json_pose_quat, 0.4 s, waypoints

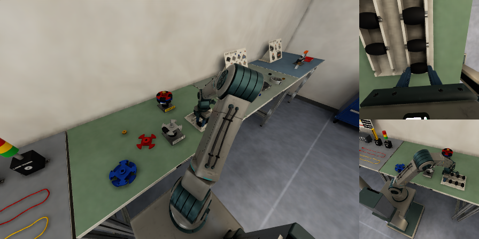R 377 -373 43, 0 0 -100, -100 0 0, 43. Base. Camera -10 100 634, 58 -44 -69, -60 -80 0
{"arm": {"position": [0.377, -0.373, 0.043], "rotation": [0.001, -0.706, 0.709, -0.002], "gripper": 0.043}, "base": [0.000, 0.000, 0.000]}

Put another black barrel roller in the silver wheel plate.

{"arm": {"position": [0.381, -0.351, 0.093], "rotation": [0.002, -0.706, 0.708, -0.002], "gripper": 0.030}}
